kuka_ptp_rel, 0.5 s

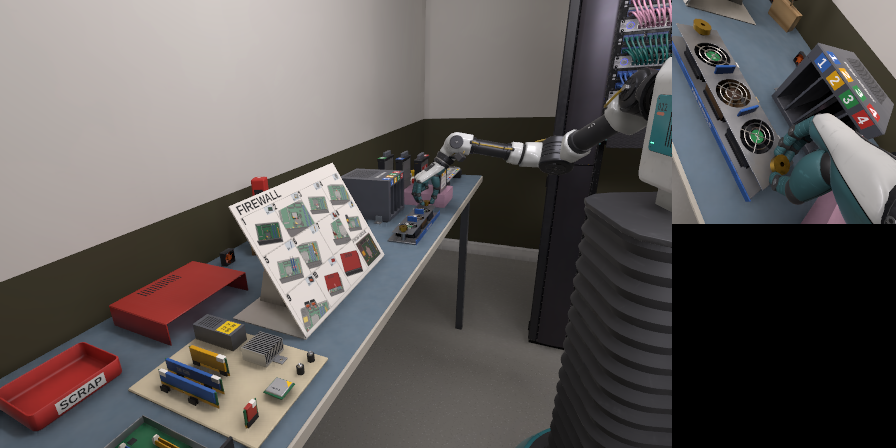R joints 18 52 80 64 -67 -23, 491 -535 52, 0 0 -100, 97 23 0, 19, tips 15 29 124, 24 63 125, 6 63 126, -10 42 56, -22 42 51. Torso joints 395. Base. Camera 563 857 479, 18 -92 -34, -98 -16 -6

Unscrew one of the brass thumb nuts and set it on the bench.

PTP_REL {A1 -4.33, A2 0.06, A3 5.47, A4 -8.05, A5 4.02, A6 15.64}
GRIP(35.8)
SET_thumb({thumb_x 0.8, thumb_y -14.3, thumb_z 2.1})
SET_index({index_x 0.7, index_y 12.6, index_z 1.5})
SET_middle({middle_x 0.1, middle_y 12.8, middle_z 1.5})
SET_ring({ring_x 0.3, ring_y -0.9, ring_z 1.8})
SET_little({little_x -0.2, little_y -1.7, little_z 2.7})
